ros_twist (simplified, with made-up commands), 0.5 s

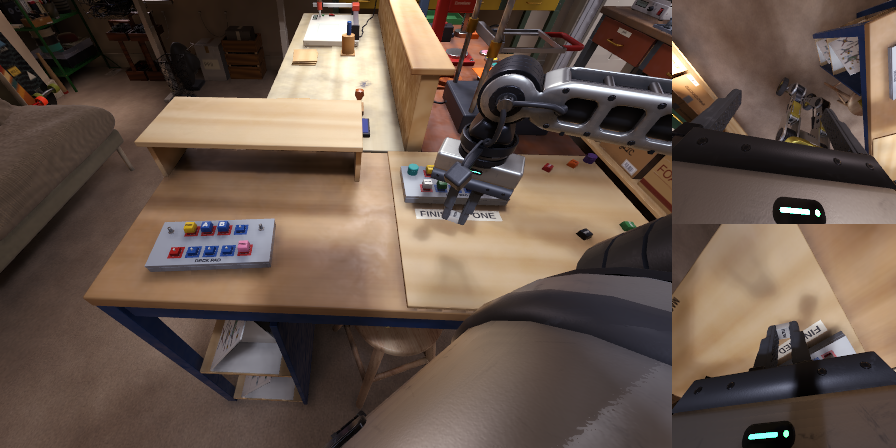R 269 -404 78, -1 0 -100, 88 47 -1, 17. L 291 340 316, 0 0 -100, 30 -96 0, 110. Base. Head -34 49. Camera 105 -44 435, 55 -37 -75, -56 -83 0

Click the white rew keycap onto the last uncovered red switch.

right_twist: {linear: {x: 0.200, y: 0.189, z: 0.003}, angular: {x: 0.00, y: 0.00, z: -0.57}}
right_gripper: {position: 0.008}
left_twist: {linear: {x: 0.000, y: 0.000, z: 0.000}, angular: {x: 0.00, y: 0.00, z: 0.00}}
left_gripper: {position: 0.110}
cmd_vel: {linear: {x: 0.000, y: 0.000}, angular: {z: 0.000}}
head: {pan: 0.00, tilt: 0.00}
